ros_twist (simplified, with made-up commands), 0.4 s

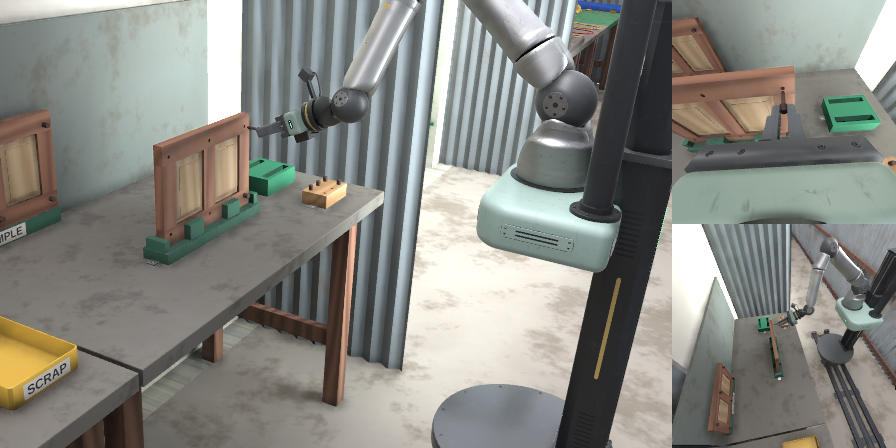R 651 111 214, 91 -1 -42, -1 -100 0, 10. Base. Camera -182 1504 690, 39 -83 -39, -89 -44 6

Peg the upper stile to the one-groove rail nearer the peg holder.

twist: {linear: {x: 0.011, y: 0.000, z: 0.000}, angular: {x: 0.00, y: 0.00, z: 0.00}}
gripper: {position: 0.000}
cmd_vel: {linear: {x: 0.000, y: 0.000}, angular: {z: 0.000}}
